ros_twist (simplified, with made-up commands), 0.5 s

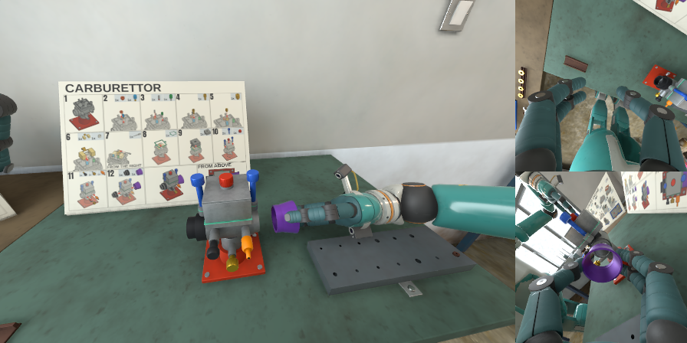R 401 -98 82, 0 100 -1, 71 -1 -71, 39, tips 0 -28 145, 12 28 146, -12 27 147. L 368 238 220, 1 -1 -100, 35 -94 1, 44, tips 0 31 146, 12 -30 147, -12 -30 147. Base. Head -9 29. Camera 198 -14 285, 87 -13 -48, -15 -99 0

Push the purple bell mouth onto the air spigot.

right_twist: {linear: {x: 0.001, y: 0.029, z: -0.001}, angular: {x: 0.00, y: 0.00, z: 0.00}}
right_gripper: {position: 0.024}
right_thumb: {thumb_x: 0.000, thumb_y: 0.000, thumb_z: 0.000}
right_index: {index_x: 0.000, index_y: 0.000, index_z: 0.000}
right_middle: {middle_x: 0.000, middle_y: 0.000, middle_z: 0.000}
left_twist: {linear: {x: 0.000, y: 0.000, z: 0.000}, angular: {x: 0.00, y: 0.00, z: 0.00}}
left_gripper: {position: 0.043}
left_thumb: {thumb_x: 0.000, thumb_y: 0.000, thumb_z: 0.000}
left_index: {index_x: 0.000, index_y: 0.000, index_z: 0.000}
left_middle: {middle_x: 0.000, middle_y: 0.000, middle_z: 0.000}
cmd_vel: {linear: {x: 0.000, y: 0.000}, angular: {z: 0.000}}
head: {pan: 0.00, tilt: 0.00}
